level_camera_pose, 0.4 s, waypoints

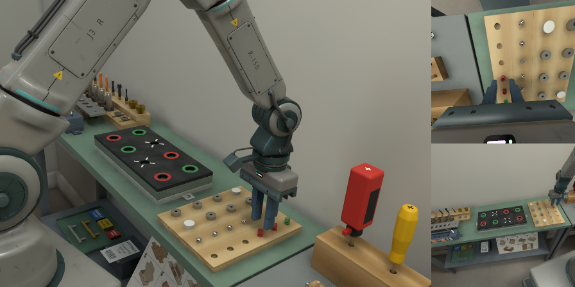R 125 495 735, 0 100 0, -60 0 80, 26. Base. Camera 552, 3 42 91, 100 -6 0
R531624434500600500440500580026 B500500500

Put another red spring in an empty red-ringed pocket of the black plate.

R531630433500600500440500580026
